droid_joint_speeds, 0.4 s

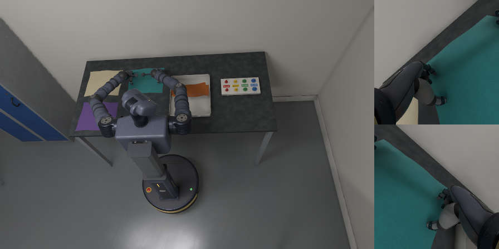R joints 73 -3 -94 42 48 -52 61, 709 27 23, 0 0 -100, 100 0 0, 45, tips 15 6 125, 15 87 125, 6 44 74, -10 40 66, -21 39 59. L joints 68 35 -84 64 51 -46 42, 707 252 22, 0 0 -100, -100 0 0, 44, tips 15 -7 125, 15 -87 125, 6 -44 74, -10 -40 66, -21 -39 59. Torso joints 750. Base. Camera -626 -380 1734, 46 9 -88, 1 -100 -9

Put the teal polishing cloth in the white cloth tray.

[-0.02, -0.02, 0.00, -0.05, -0.01, 0.03, -0.01, 0.54, 0.000, 0.000, 0.000, 0.000, 0.000, 0.000, 0.000, 0.000, 0.000, 0.000, 0.000, 0.000, 0.000, 0.000, 0.000, -0.02, -0.02, 0.00, -0.03, -0.01, 0.03, -0.01, 0.55, 0.000, 0.000, 0.000, 0.000, 0.000, 0.000, 0.000, 0.000, 0.000, 0.000, 0.000, 0.000, 0.000, 0.000, 0.000, 0.000, 0.000, 0.000, 0.000]
